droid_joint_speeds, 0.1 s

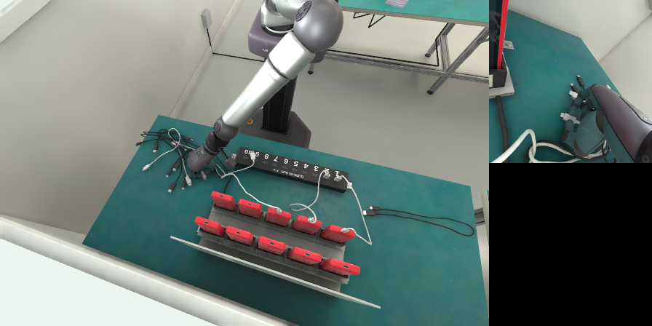R joints -23 74 -41 95 -26 -6 94, 598 -152 -1, 7 -4 -100, 63 -77 8, 2, tips 17 34 107, 19 57 108, 7 45 63, -10 42 56, -22 41 51. Torso joints 747. Base. Camera 865 135 754, -42 -18 -89, -29 96 -6

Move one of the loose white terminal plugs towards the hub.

[0.00, 0.02, 0.00, -0.02, 0.01, 0.00, 0.00, 1.00, 0.000, 0.000, 0.000, 0.000, 0.000, 0.000, 0.000, 0.000, 0.000, 0.000, 0.000, 0.000, 0.000, 0.000, 0.000, 0.000, 0.000, 0.000, 0.00]
